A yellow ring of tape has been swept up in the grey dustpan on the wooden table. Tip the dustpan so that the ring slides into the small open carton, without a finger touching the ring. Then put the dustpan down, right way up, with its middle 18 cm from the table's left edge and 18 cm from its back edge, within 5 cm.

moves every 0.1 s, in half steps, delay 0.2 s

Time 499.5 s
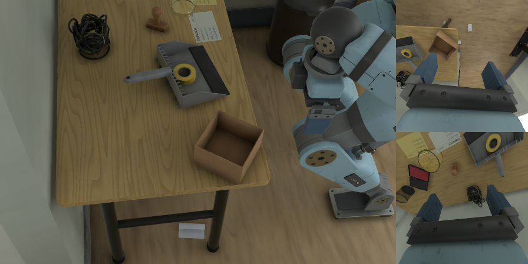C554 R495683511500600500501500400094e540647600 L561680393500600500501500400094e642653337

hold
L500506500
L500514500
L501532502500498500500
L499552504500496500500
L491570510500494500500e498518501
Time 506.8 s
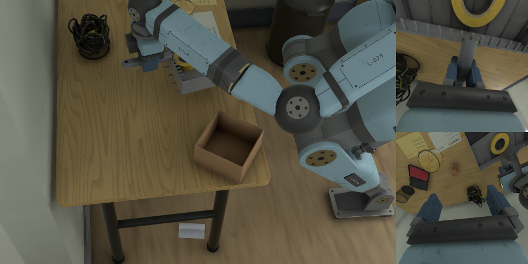C554 R495683511500600500501500400094e540647600 L483733466500600500535500406020e563699406

L493464467500526500500
L493470460500530500500e498472469
L494478458499534498500
L493486454499534498500
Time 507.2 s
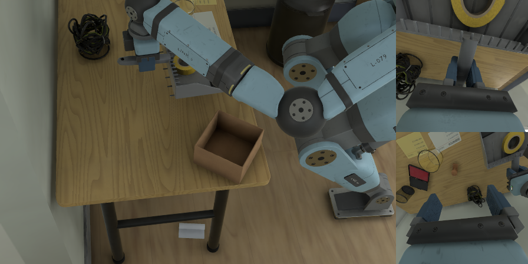C554 R495683511500600500501500400094e540647600 L482727460500600500519500402020e562695402

L492492456500534500500
L492498456500534500500
L492500458499532498500
L493502460499530498500
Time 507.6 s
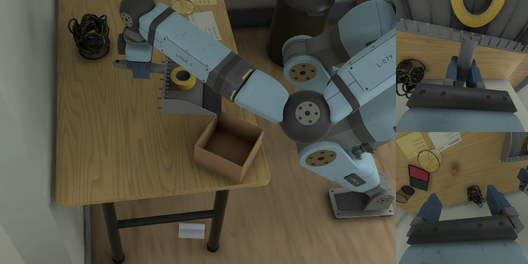C554 R495683511500600500501500400094e540647600 L480723450500600500493500400020e563690395

L495502466500526500500
L497504472500520500500
L497504478499516498500
L497502486499512498500
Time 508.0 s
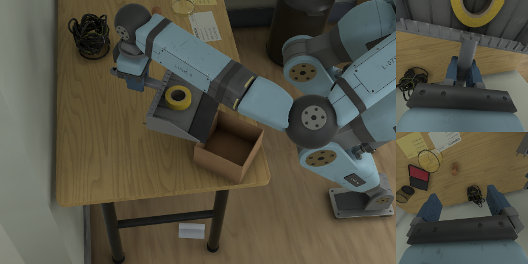C554 R495683511500600500501500400094e540647600 L479724441500600500470500405020e565688391

L497500492500506500500
L499500496500502500500
hold
hold
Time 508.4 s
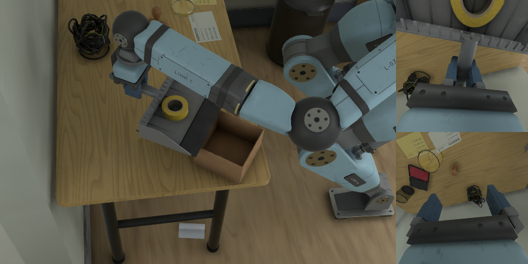C554 R495683511500600500501500400094e540647600 L478725438500600500461500408020e565687389

L503492501501500502500
L504486501503500508500
L506476498507500515500
L507468496509502520500
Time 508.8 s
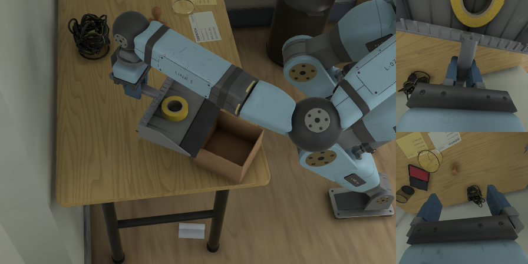C554 R495683511500600500501500400094e540647600 L478724438499600500461500408020e565687389

L511464494511502526500
L515460495514500529500
L520456491515500531500e547500446
L524454490515500531500e551498445
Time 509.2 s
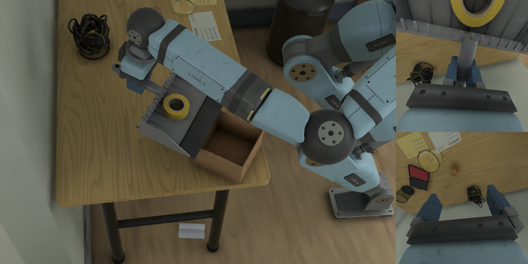C554 R495683511500600500501500400094e540647600 L480718437483598507460499408020e571688381

L528452489515500531500
L530452488515500531500
L531454485513500532500
L535458484513500532500
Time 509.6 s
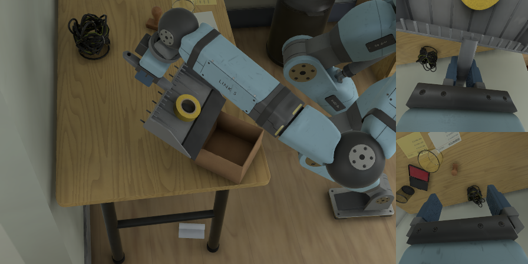C554 R495683511500600500501500400094e540647600 L485708435460590517460500408020e583688370

L539460483515500531500
L540462482515500533500
L542466481513500533500
L544470481513500532500
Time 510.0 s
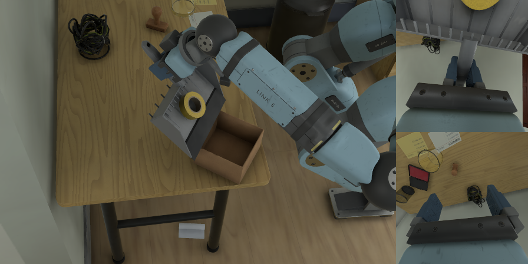C554 R495683511500600500501500400094e540647600 L492698431439575526461500408020e597688359

L545472478515502531500
L547476478515502531500
L547480478513500532500
L546484480512500530500
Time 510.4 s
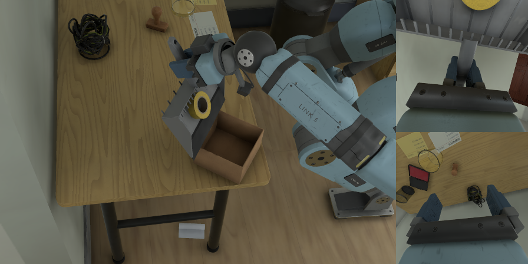C554 R495683511500600500501500400094e540647600 L502691427422554534460500408020e615685349

L541488484511500528500
L535492486510500524500
L530496488508500518500
L522498490506500513500
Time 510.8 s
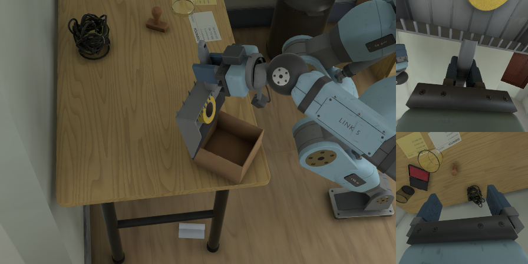C554 R495683511500600500501500400094e540647600 L512687423413531538460500408020e631681344

L515498493505500509500
L509500495502500506500
hold
hold
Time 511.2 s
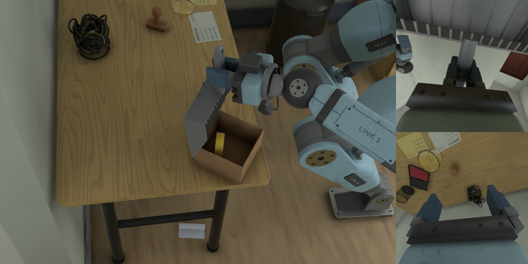C554 R495683511500600500501500400094e540647600 L518687420410519539460500408020e640683344

hold
hold
L494494502499500498500
L487488504497500492500
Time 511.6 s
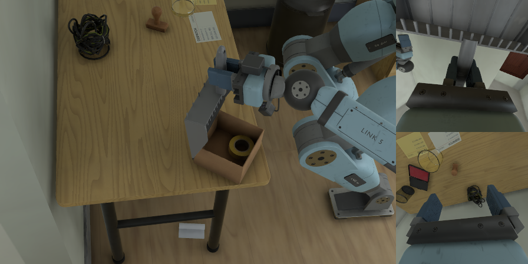C554 R495683511500600500501500400094e540647600 L518687420410518539460500408020e641684344

L475482506493500485500
L462480506490498478500e440472497
L450486508488498470500e427506514
L443496513483500463500e410526528
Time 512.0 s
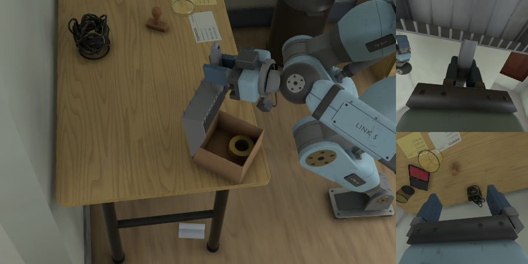C554 R495683511500600500501500400094e540647600 L515684421411524539460500408020e636679343

L436512517482502460500
L432528519481500456500
L430542517481500456500
L430550517481500456500
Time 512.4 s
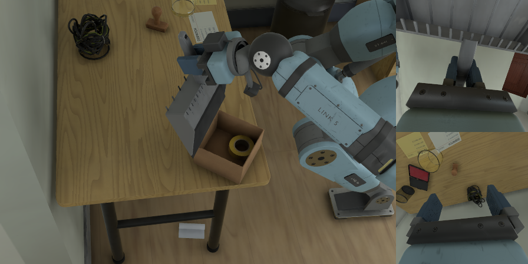C554 R495683511500600500501500400094e540647600 L503684424421551534460500408020e616682348

L432558517480498454500
L432562517480498454500
L431568515481500456500
L433574514479500456500
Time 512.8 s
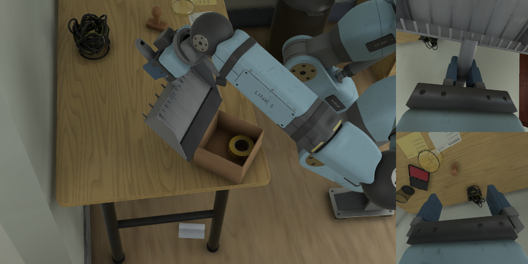C554 R495683511500600500501500400094e540647600 L487695428445580524460500408020e592686362

L435578514479498456500
L437580515480498458500
L441584514483498461500
L446588510485498467500
